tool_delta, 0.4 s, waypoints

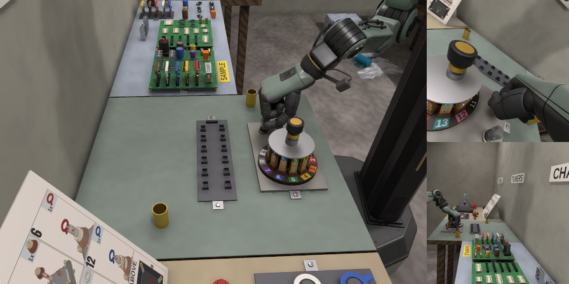R 162 542 680, -1 100 0, -100 -1 3, 0, tips 44 77 123, 27 51 77, 7 49 78, -14 45 71. Camera 572, 1 66 75, 100 -1 0

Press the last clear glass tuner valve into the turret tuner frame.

R497444471501500508500t499501499i501501501m500500500r500499500
